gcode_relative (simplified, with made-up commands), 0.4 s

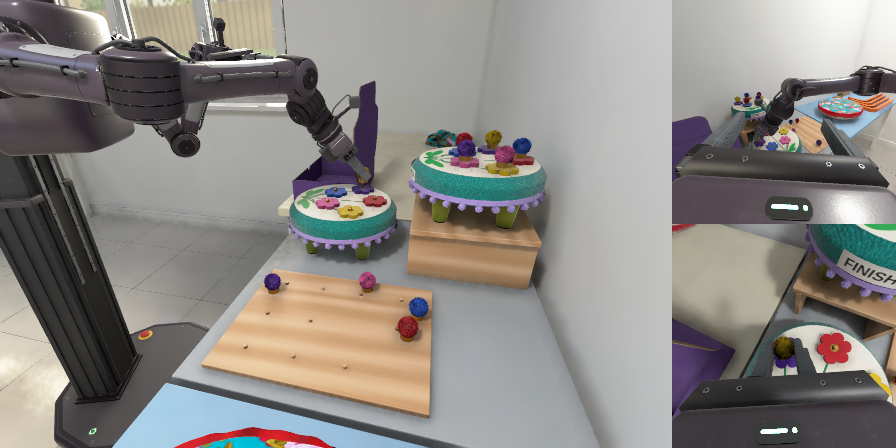R 705 -71 158, 62 9 -78, 14 -99 0, 27. L 445 92 402, 56 -83 -7, -83 -55 -12, 110. Base. Camera 564 -860 414, 8 89 -44, 99 -10 -2

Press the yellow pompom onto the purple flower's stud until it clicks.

T1 G91 G1 X-0.7 Y-1.1 Z-0.9 A0.0 B0.0 C0.0 S13.4
